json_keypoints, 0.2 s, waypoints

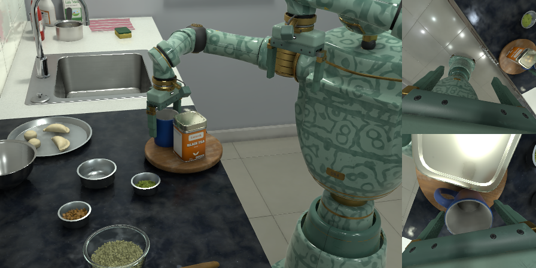R 459 -417 87, 1 1 -100, 99 17 1, 110. L 410 -45 322, 0 0 -100, 0 -100 0, 110. Camera 1326 455 736, -67 -56 -48, -65 76 2
{"right": {"points": [458.4, -417.5, 206.8, 394.9, -427.7, 86.4, 523.1, -406.0, 87.2]}, "left": {"points": [409.9, -45.2, 442.5, 409.7, -110.1, 322.4, 409.7, 19.9, 322.5]}}

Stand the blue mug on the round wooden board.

{"right": {"points": [457.7, -417.2, 222.8, 394.3, -427.3, 102.3, 522.5, -405.6, 103.3]}, "left": {"points": [409.9, -45.3, 442.5, 409.7, -110.2, 322.4, 409.8, 19.8, 322.5]}}
